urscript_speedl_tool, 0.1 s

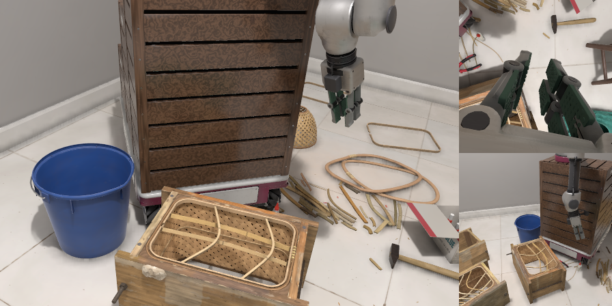R 317 411 890, 32 94 14, 68 -12 -72, 23. Camera 945, 4 52 85, 100 -8 0

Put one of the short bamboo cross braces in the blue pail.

speedl(in_tool([-0.015, -0.007, 0.009, 0.04, -0.06, -0.09]), a=5)
rq_move(202)
